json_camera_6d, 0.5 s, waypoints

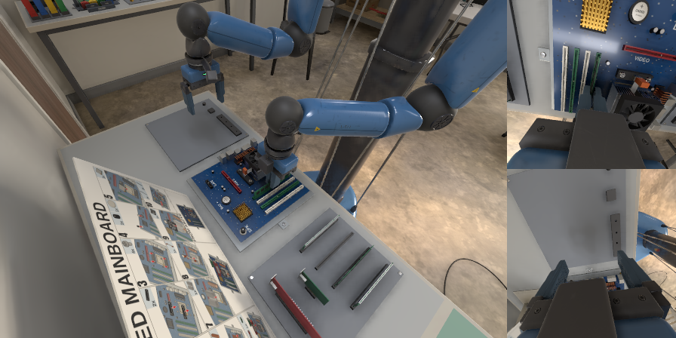R -146 -203 703, -3 62 78, 78 -47 41, 94. L 54 32 629, -3 62 78, -62 -62 47, 8. Base. Camera 556, 3 -62 -78
{"right": {"position": [-0.146, -0.203, 0.703], "rotation": [-0.619, -0.626, 0.474, 0.785, -0.469, 0.405], "gripper": 0.094}, "left": {"position": [0.054, 0.032, 0.629], "rotation": [-0.780, 0.473, -0.409, -0.625, -0.623, 0.470], "gripper": 0.008}, "base": [0.000, 0.000, 0.000]}

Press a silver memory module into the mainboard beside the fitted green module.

{"right": {"position": [-0.146, -0.203, 0.703], "rotation": [-0.619, -0.626, 0.474, 0.785, -0.469, 0.405], "gripper": 0.094}, "left": {"position": [0.068, 0.026, 0.596], "rotation": [-0.780, 0.473, -0.410, -0.625, -0.623, 0.470], "gripper": 0.016}, "base": [0.000, 0.000, 0.000]}
